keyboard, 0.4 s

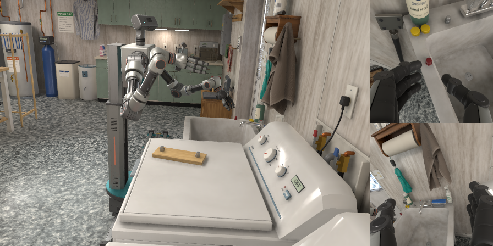R 94 190 1594, 95 14 26, 23 21 -95, 126, tips 0 -75 145, 23 74 147, 0 74 147, -23 74 147. L 374 589 2202, 54 80 -27, -45 0 -89, 35, tips 0 28 145, 23 -25 146, 0 -25 146, -23 -25 146. Base. Camera 678, 2 31 95, 100 -5 0

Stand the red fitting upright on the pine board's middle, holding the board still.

L> d8 f4 s1 x1
